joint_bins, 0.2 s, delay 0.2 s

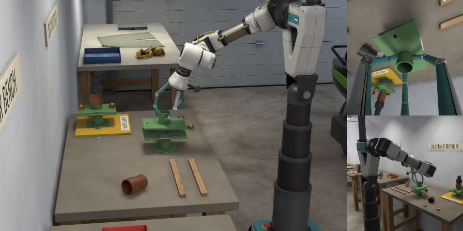R joints 58 29 -79 115 41 -103 44, 560 -76 962, 33 -17 -93, 79 58 18, 45, tips 0 -29 199, 25 14 199, -26 14 199. Torso joints 476. Camera 921 1996 1707, -18 -93 -33, -98 19 0

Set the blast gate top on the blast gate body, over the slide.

127 128 128 126 130 131 124 45 128 128 128 128 128 128 128 128 128 128
